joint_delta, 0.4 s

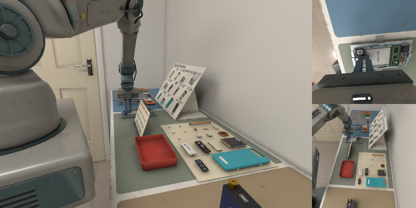R joints -33 65 29 81 -39 44 1, 438 462 31, 0 0 -100, 97 -26 0, 8. Torso joints 601. Base. Camera 148 -350 323, 48 83 -29, 87 -49 1

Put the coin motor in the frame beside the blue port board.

R500500500500500500500504 B500500500
